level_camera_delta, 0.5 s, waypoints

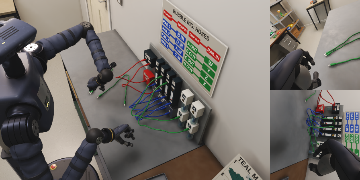R -15 983 633, 71 68 -16, 22 0 98, 11, tips 16 28 125, 16 65 126, 7 44 74, -10 40 67, -22 39 60. L -223 1018 1021, 7 99 14, 89 1 -45, 11, tips 17 -29 106, 17 -66 108, 7 -44 74, -10 -40 66, -22 -39 60. Base. Camera 1157, 0 71 71, 100 0 0

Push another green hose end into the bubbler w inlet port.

R500499501500500500501t500500500i500500500m500500499r500500500l500500500 L500500500500500500501t500500500i500500500m500500500r500500501l501500500 B500500577
